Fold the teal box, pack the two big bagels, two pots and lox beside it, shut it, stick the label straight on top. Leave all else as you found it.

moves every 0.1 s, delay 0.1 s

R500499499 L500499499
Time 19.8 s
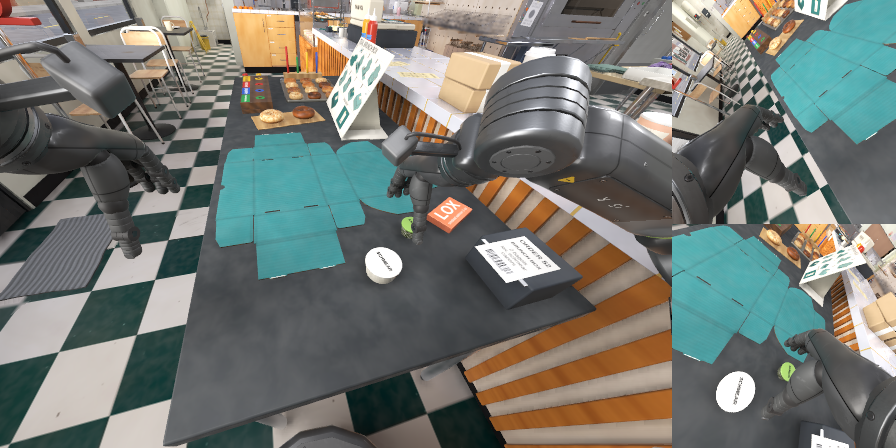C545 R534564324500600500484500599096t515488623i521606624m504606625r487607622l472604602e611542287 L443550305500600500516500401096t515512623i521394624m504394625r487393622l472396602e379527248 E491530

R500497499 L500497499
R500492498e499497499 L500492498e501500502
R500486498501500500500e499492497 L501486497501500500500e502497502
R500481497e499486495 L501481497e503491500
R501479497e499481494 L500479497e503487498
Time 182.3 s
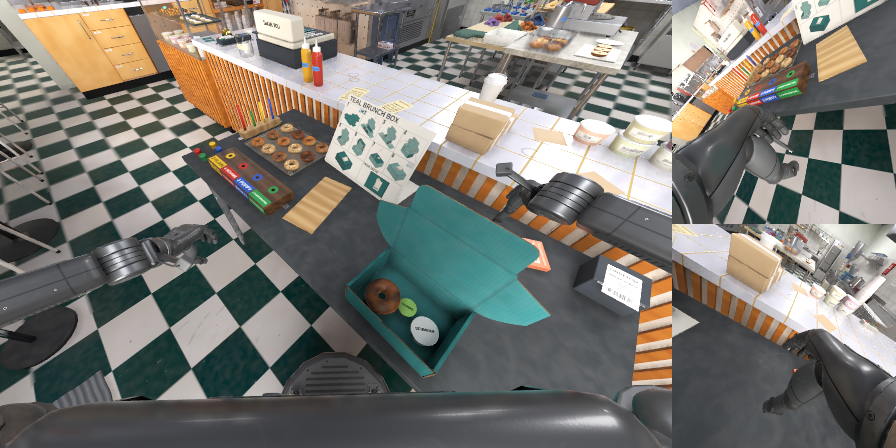C551 R619613354500597526577484562090t515494624i521600626m504599625r488599621l473598606e636557256 L409635337503598517485517403045t515483624i521423625m504423625r487423622l473420610e364559245 E499551

R561537497502536507500
R560537496501536506500e495511514
R560537496501536506500
R560536496502536506500
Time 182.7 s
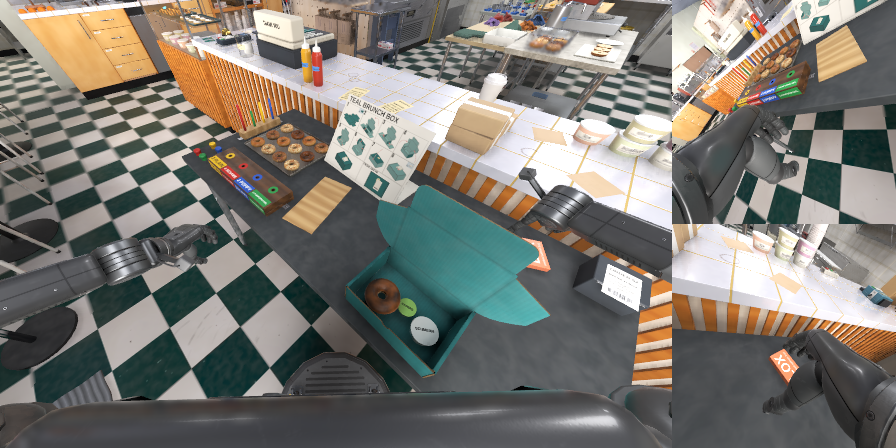C551 R644628352503596527598492517090t515494624i521600626m504599625r488599621l473598606e634562260 L408635337503598517485517403045t515483624i521423625m504423625r487423622l473420610e364559245 E499551

R559537496502536507500
R556534496502534506500
R536522497501522504500
R513508499500509501500
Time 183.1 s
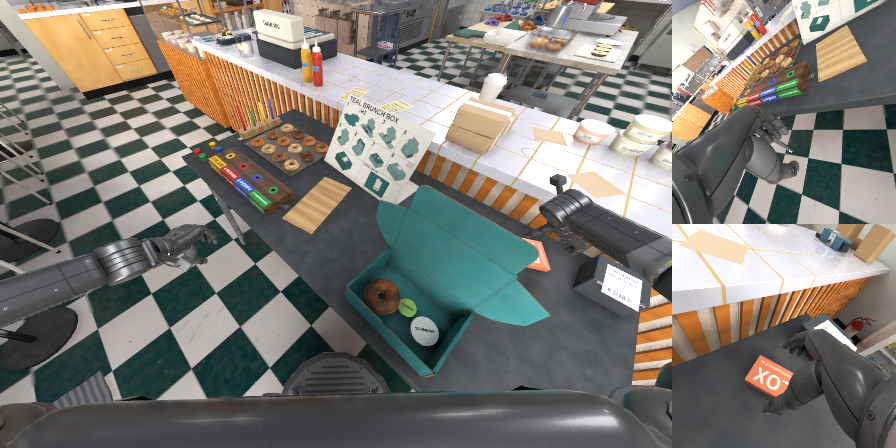C551 R665642350507596526596500473090t515494624i521600626m504599625r488599621l473598606e629570269 L408636337503598517485517403045t515483624i521423625m504423625r487423622l473420610e364559245 E499551

hold
hold
hold
hold
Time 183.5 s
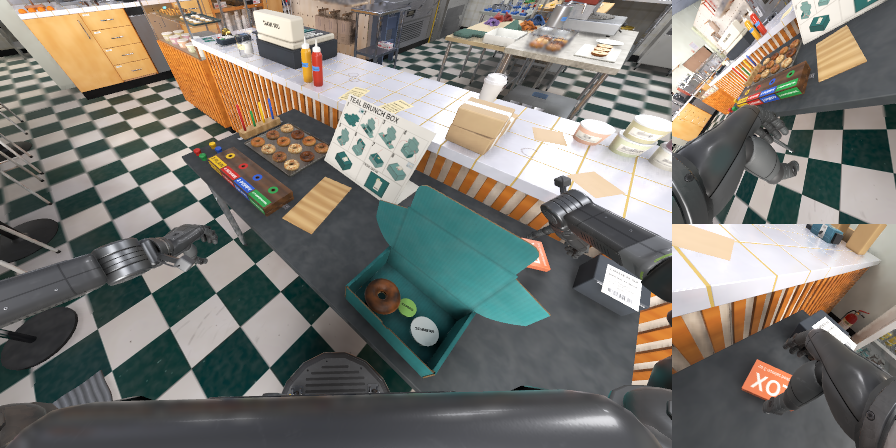C551 R666642350508596526596500472090t515494624i521600626m504599625r488599621l473598606e629571270 L409636337503598517485517403045t515483624i521423625m504423625r487423622l473420610e364559245 E499551

hold
R499498501
R499498501
hold
hold
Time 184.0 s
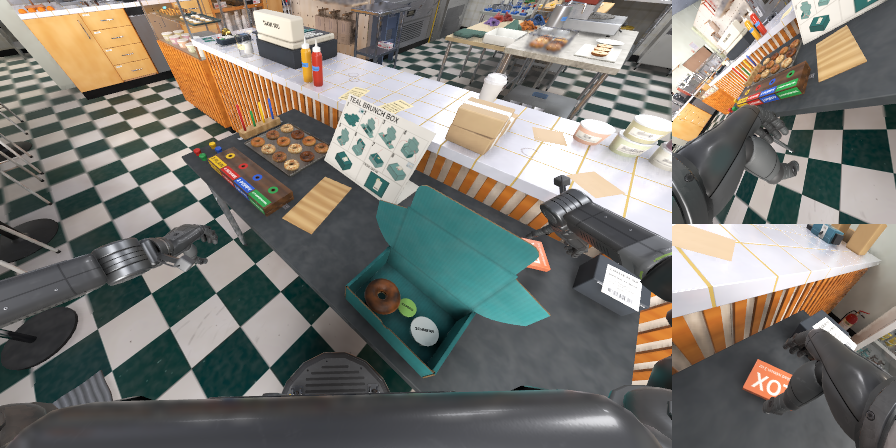C551 R666641351508596526596500472090t515494624i521600626m504599625r488599621l473598606e629571270 L408636337503598517485517403045t515483624i521423625m504423625r487423622l473420610e364559245 E499551

R499518501
R498536502500499500500
R498543501e488518511
R499533500e490514509
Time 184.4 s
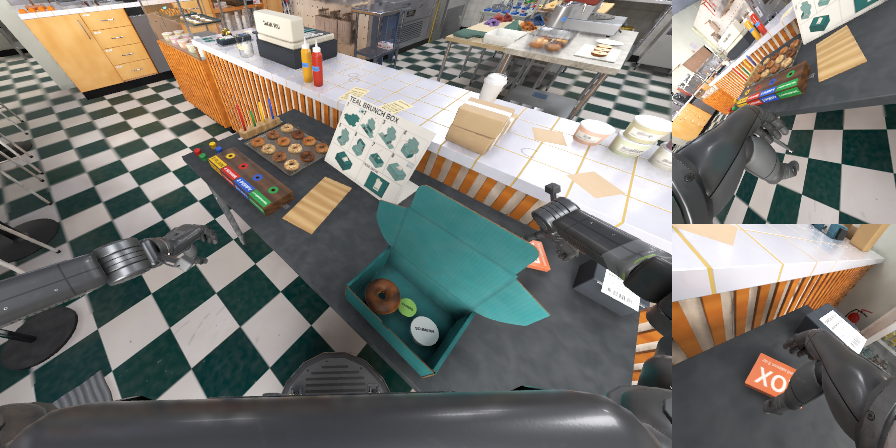C551 R665653351507596526596500473090t515494624i521600626m504599625r488599621l473598606e626576273 L409636337503598517485517403045t515483624i521423625m504423625r487423622l473420610e364559245 E499551

R500518499e494507505
R499506499
hold
hold
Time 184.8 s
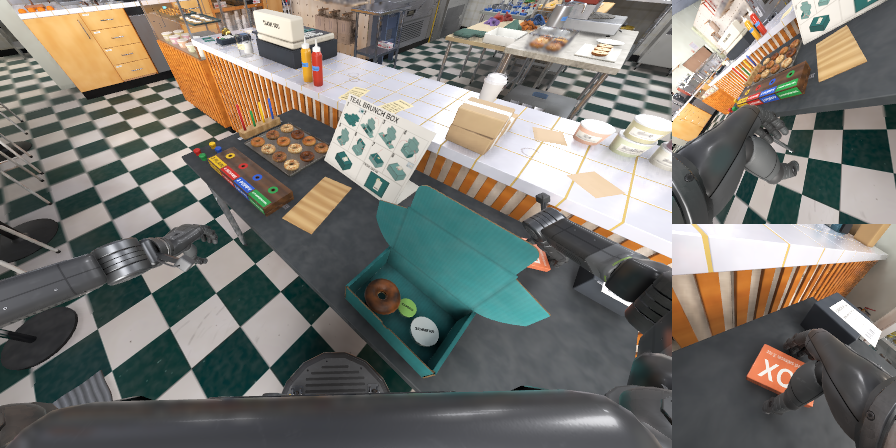C551 R665658351507596526596500473090t515494624i521600626m504599625r488599621l473598606e624578275 L408635337503598517485517403045t515483624i521423625m504423625r487423622l473420610e364559245 E499551

R500499500
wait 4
R500499499
hold
hold
Rt500506500i500496500m500495500r500494500l500495502
hold
Rt500506500i500496500m500495500r500494500l500495502
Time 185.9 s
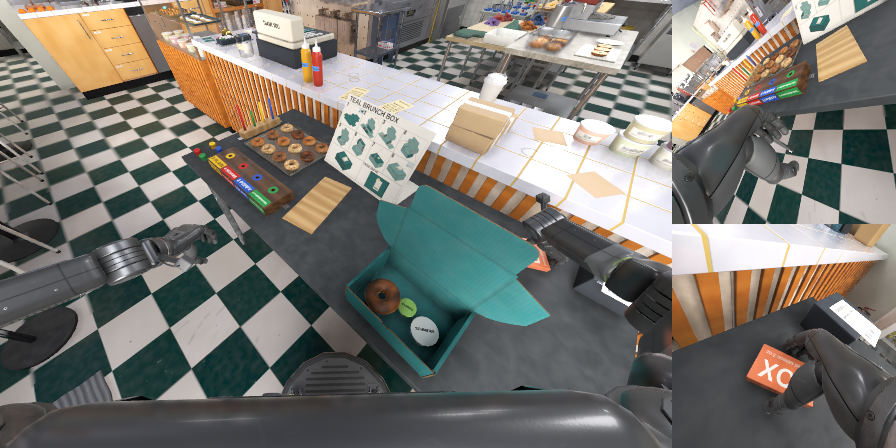C551 R665658351507596526596500473084t515498624i521597626m504596625r488596621l473594607e624578275 L409636337503598517485517403045t515483624i521423625m504423625r487423622l473420610e364559245 E499551

Rt499506500i500496500m500495500r500494500l499494501
Rt499506500i500496500m500495500r500494500l499495501
Rt500506500i500496500m500495500r500494500l499497500
Rt500505500i500496500m500495500r500494500l499506498
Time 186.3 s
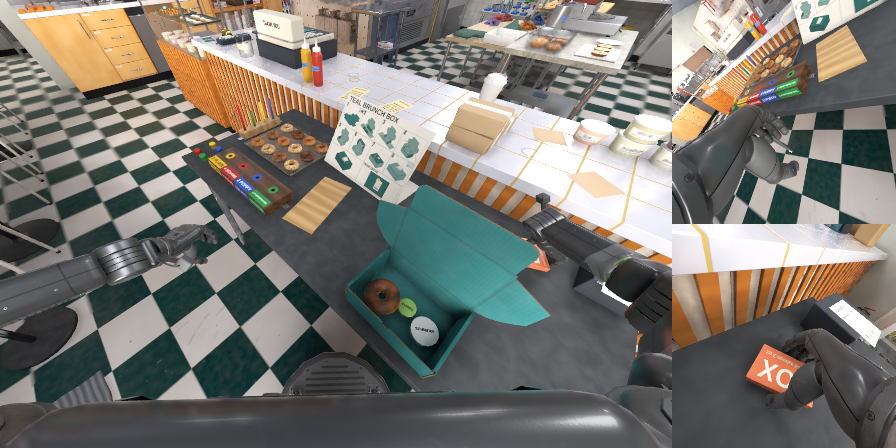C551 R665658351507596526596500473071t515505624i521592626m504590625r488589621l473584611e624578275 L409636337503598517485517403045t515483624i521423625m504423625r487423622l473420610e364559245 E499551

Rt500505500i500496500m500495500r500494500
Rt500500501i500496500m500495500r500495500
Rt500499500i500496500m500495500r500500501
Rt500499500i500496500m499500500r500501500
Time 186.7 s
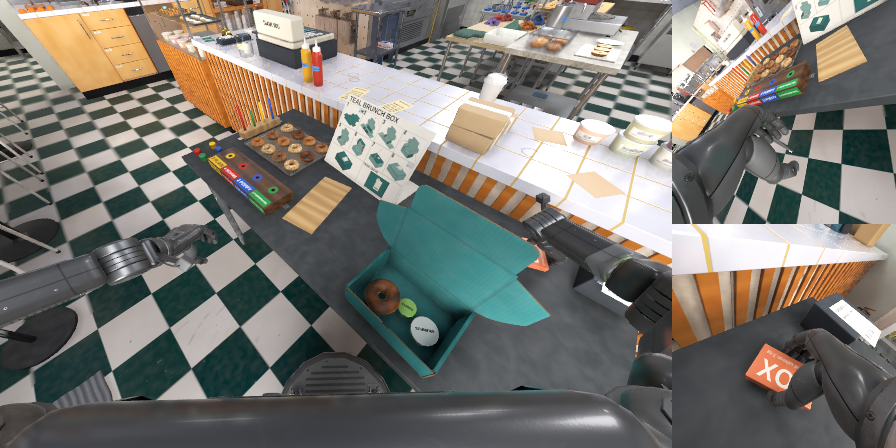C551 R665658351507596526596500473064t515507625i521587626m504585625r488583621l473587610e624578275 L408636337503598517485517403045t515483624i521423625m504423625r487423622l473420610e364559245 E499551

Rt500499500i500496500
Ri500496500m500502500
Rt500504500i500499500m500499500
Rt500510500i500498500m500497500r500499500
Rt501515500i500496500m500495500r500498500l500503499
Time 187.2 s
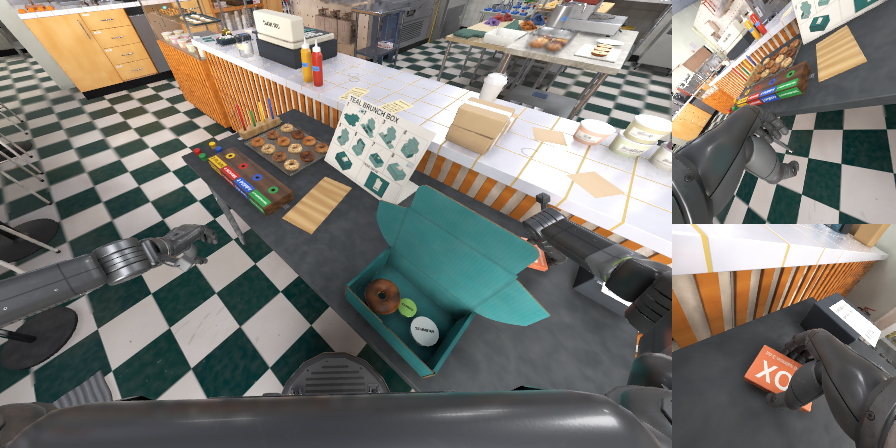C551 R665658351507596526596500473063t515506624i521584626m504585625r488584621l473587610e624578275 L408636337503598517485517403045t515483624i521423625m504423625r487423622l473420610e364559245 E499551

Ri499493499m500496499
Rt501512499i499491499m500495499r500498500
Rt500512499
Ri500492500r500498500
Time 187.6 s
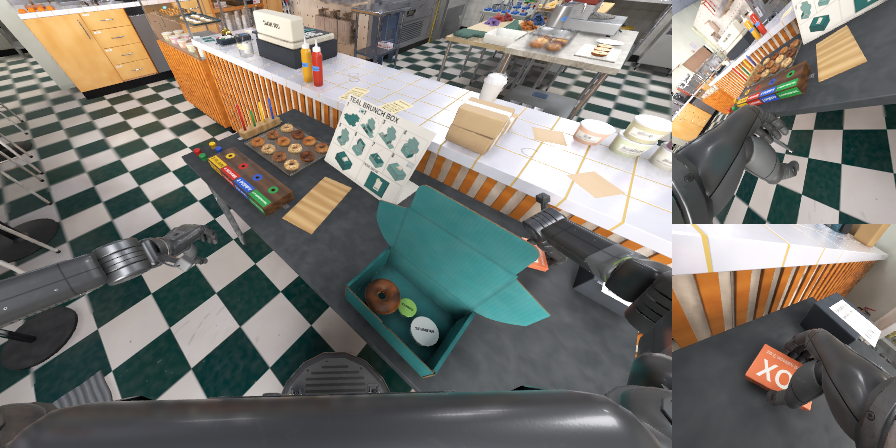C551 R665658351507596526596500473060t515508625i521584625m504583625r488583621l473588609e624578275 L408636337503598517485517403045t515483624i521423625m504423625r487423622l473420610e364559245 E499551

hold
R499494499500499500500
R496473499500497500500
R491449498500492500500
R478439497500483500500
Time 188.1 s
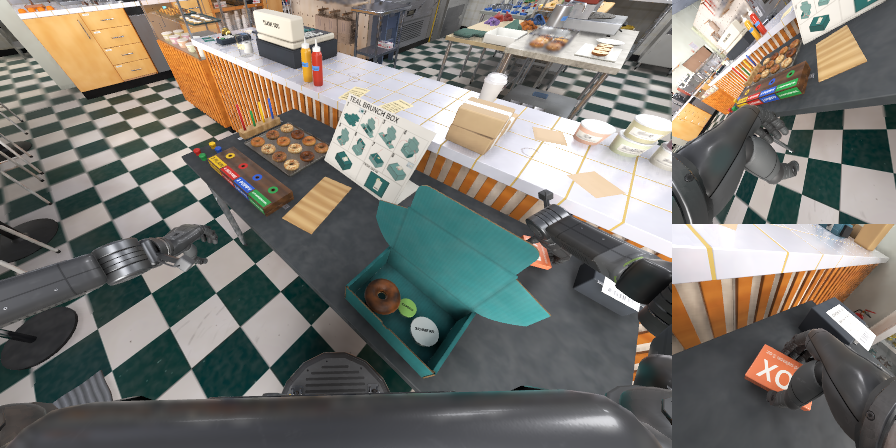C551 R664648351506596526597500478060t515508625i521584625m504583625r488582621l473588609e628573270 L408636337503599517485517403045t515483624i521423625m504423625r487423622l473420610e364559245 E499551

R465441494500474501500
R457445493500467501500
R455446493500464501500
R453447495500463500500
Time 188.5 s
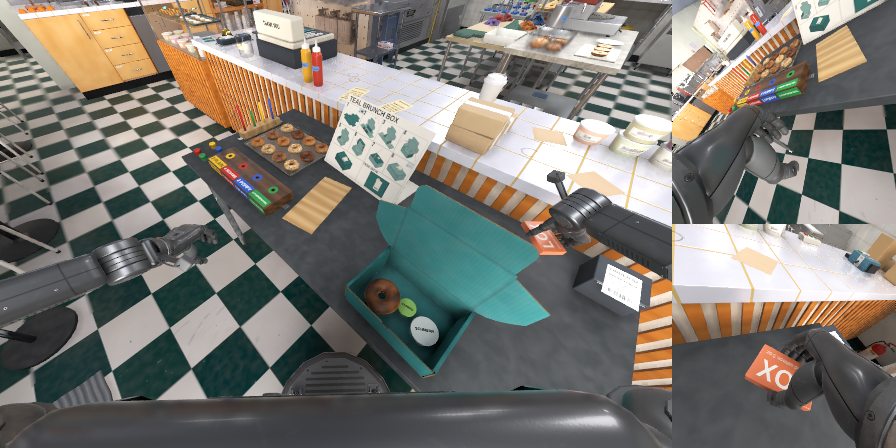C551 R648626349495596527598500518060t515508624i521584625m504583625r488582621l473588609e636559255 L408635337503598517485517403045t515483624i521423625m504423625r487423622l473420610e364559245 E499551

R452447495500463500500
R452448496500463501500
R453447496500463501500
R453447496500463501500
